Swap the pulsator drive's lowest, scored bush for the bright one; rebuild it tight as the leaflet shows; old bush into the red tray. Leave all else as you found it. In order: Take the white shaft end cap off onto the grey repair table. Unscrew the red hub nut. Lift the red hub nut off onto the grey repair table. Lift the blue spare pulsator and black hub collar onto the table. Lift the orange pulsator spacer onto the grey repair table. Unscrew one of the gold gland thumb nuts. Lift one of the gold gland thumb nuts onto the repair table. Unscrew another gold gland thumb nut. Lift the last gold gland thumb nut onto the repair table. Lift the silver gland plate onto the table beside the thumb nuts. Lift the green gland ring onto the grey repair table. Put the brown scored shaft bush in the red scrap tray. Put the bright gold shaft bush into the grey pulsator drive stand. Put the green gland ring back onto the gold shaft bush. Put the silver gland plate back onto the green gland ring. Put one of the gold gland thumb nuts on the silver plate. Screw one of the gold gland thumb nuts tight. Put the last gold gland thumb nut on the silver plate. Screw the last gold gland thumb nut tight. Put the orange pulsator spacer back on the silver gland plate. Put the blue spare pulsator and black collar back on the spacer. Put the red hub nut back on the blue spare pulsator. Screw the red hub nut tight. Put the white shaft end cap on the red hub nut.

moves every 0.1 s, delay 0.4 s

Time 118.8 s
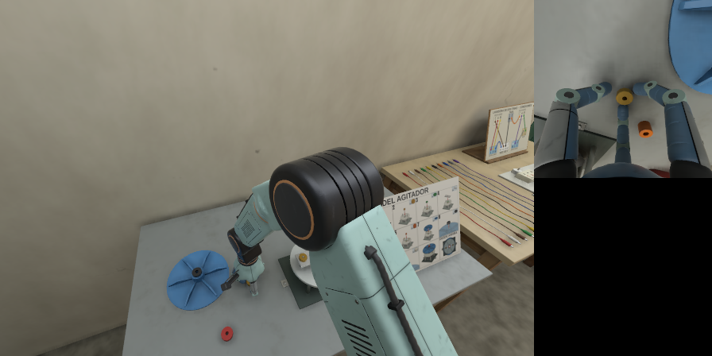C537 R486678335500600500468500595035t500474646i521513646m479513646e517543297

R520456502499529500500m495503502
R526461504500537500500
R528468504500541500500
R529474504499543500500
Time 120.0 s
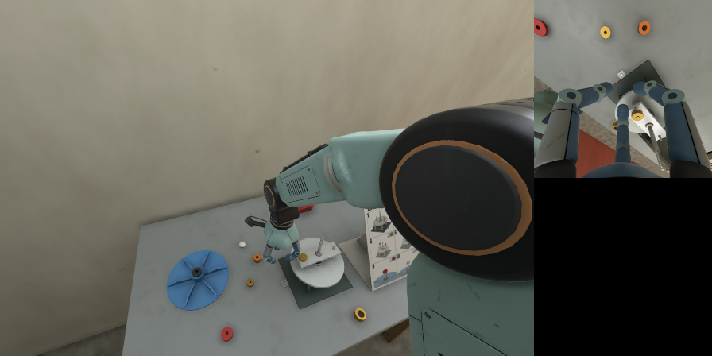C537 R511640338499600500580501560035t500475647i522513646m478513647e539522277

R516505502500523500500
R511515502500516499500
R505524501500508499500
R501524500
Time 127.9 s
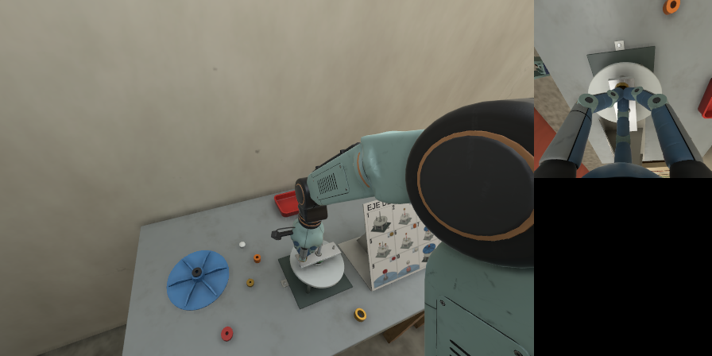C537 R528644341500600500539500592000t500493646i507504647m494504647e544522279

R500500500500556500500
R500500500501555501500
R500500500501556501500
R500500500500557500500
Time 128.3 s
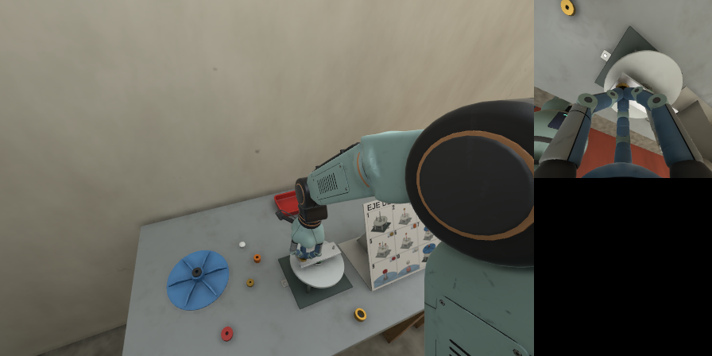C537 R528644341500600500594500533000t500493646i507504647m494504647e544522279

R500500500500556500500
R500502500500530500500
R500507500500483500500
R500508500500451500500
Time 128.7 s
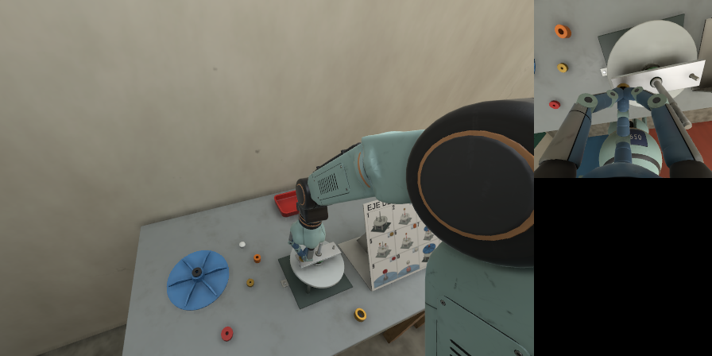C537 R528644341499600500588501452000t500493646i507504647m494504647e544522279

R500507500500441499500t500505498i494496497m507497497
R500507500500439499500t500506497i492495496m508496496
R501507500499438499500
R501507501499439499500t500507497
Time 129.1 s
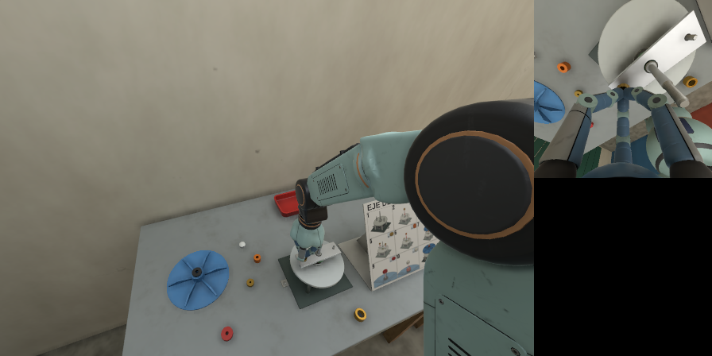C537 R528644341500600500566500425000t500493646i506504646m494504646e543522279

R501507501500440499500m509496496
R501507501500439500500m509495496
R501507501500439499500
R501507501500438499500
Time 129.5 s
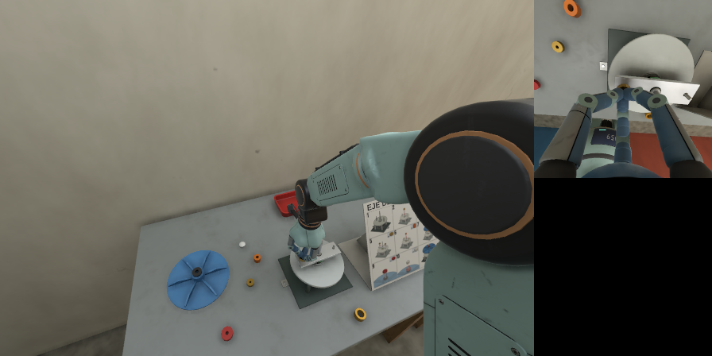C537 R528644341500600500600500504000t500493646i506504646m493503646e543522280

R501507501500439499500m509496496
R501507502500439499500
R501507502500439499500
R500508502500439499500
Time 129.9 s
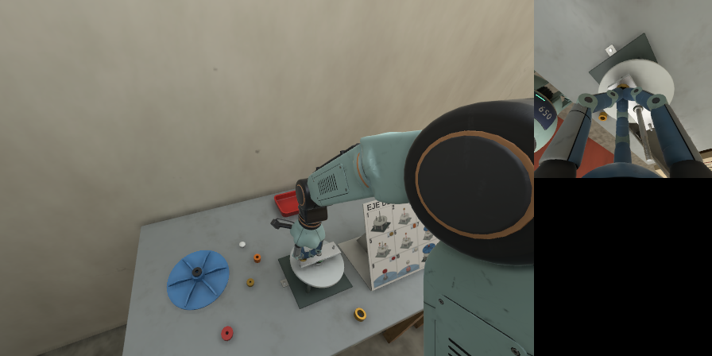C537 R527644341500600500559500580000t500493646i506504646m493503646e543522279

R500507502500439499500
R500507502500438499500
R500507503500439500500
R500507503500440500500
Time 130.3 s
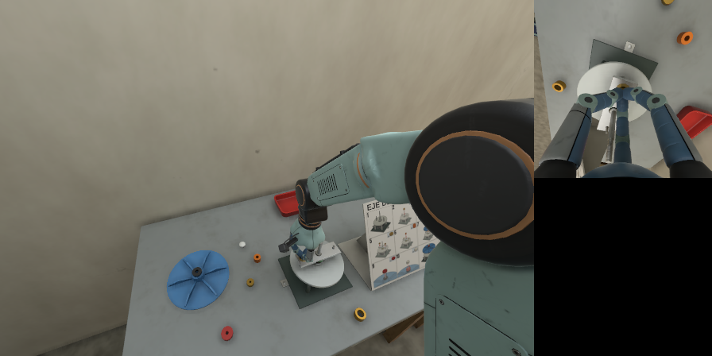C537 R528644341500600500474500596000t500493646i506503646m494503647e543522279

R499507502500439499500t500508497
R499507502500438499500
R499508502500439500500
R499508502500440500500
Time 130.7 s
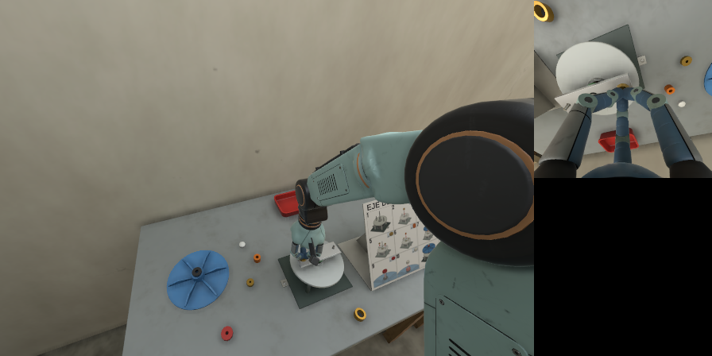C537 R528644341500600500408500539000t500493646i506503646m494502646e543522280

R498508502500439499500
R498508501500440499500
R499508501500439500500
R499505501500453500500
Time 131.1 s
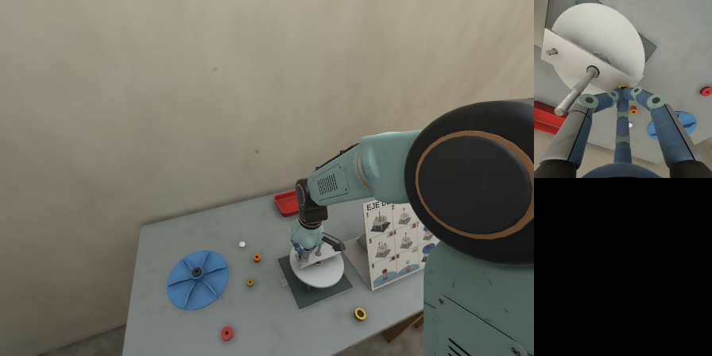C537 R528644341500600500412500453000t500493647i506504647m494503647e543522280

R499501500500476500500
R499498500500493500500
hold
hold
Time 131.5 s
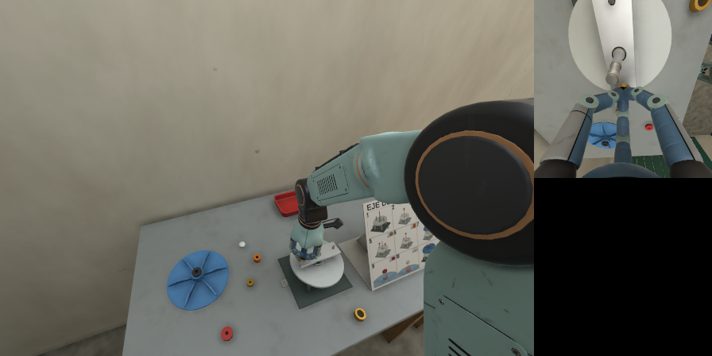C537 R528644341500600500482500402000t500494647i506504647m494503647e543522279

hold
R500500500500525500500
R500500500500550501500
R500500500500559501500
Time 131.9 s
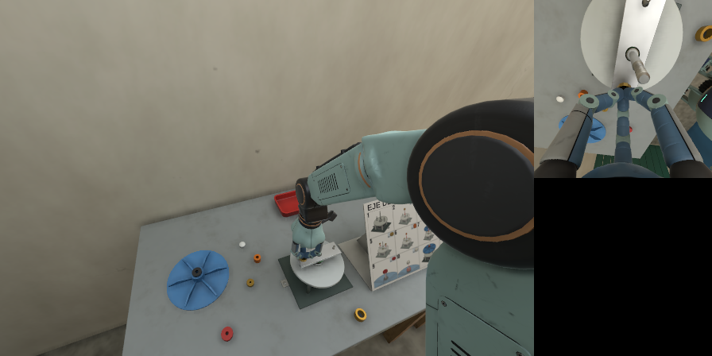C537 R528644341500600500503500400000t500494647i506504647m494504647e544522278

R500500500500560501500t500505498i495496497m506496497
R500500500500560500500
R500500500499560500500
R500501500500559501500t500504497i495497497m506497496
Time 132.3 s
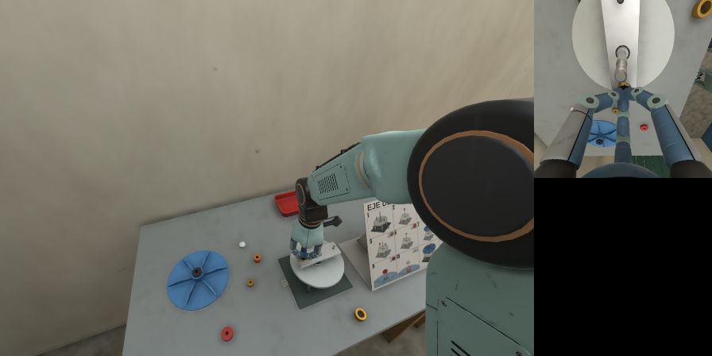C537 R528644341500600500468500405000t500494647i506504647m494504647e544522278

R500501500500560501500
R500500500500560501500
R500500500500560500500m505497497
R500500500500560500500
